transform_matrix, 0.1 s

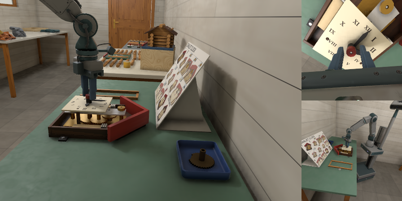R 544 65 930, 0 0 -100, 35 -94 -1, 35. Base. Camera 414 -680 1186, 41 84 -35, 91 -42 5
matrix: 0.937 0.350 -0.003 0.544 0.350 -0.937 0.004 0.065 -0.001 -0.005 -1.000 0.930; gripper: 0.035
base: 0.000 0.000 0.000

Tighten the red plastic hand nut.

matrix: 0.938 0.347 -0.003 0.543 0.347 -0.938 0.002 0.066 -0.002 -0.003 -1.000 0.930
